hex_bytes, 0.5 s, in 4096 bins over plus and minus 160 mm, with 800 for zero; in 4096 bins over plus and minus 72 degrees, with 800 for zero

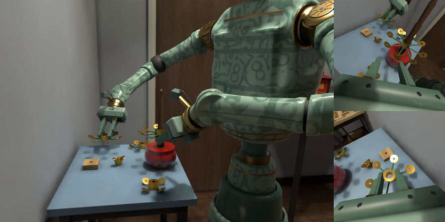R -234 306 882, -16 65 -74, -98 0 21, 30. L 6 247 683, -51 61 61, 77 0 64, 45. Base. Camera 383, 0 23 97, 100 -2 0

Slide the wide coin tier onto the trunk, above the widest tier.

C1052650395B8006DAC4249E5AB8F49587CB6F296A800800800
